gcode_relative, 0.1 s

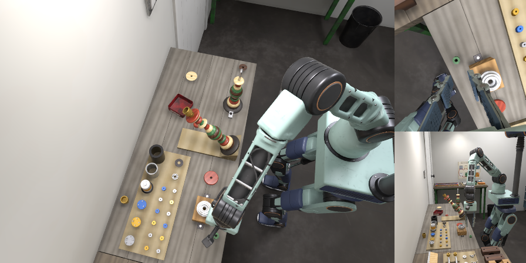R 380 341 100, -1 1 -100, 99 -15 -1, 37. Base. Camera 443 466 1077, 9 -42 -91, -97 -23 1

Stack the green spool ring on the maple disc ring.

G91 G1 X-0.1 Y9.3 Z-15.8
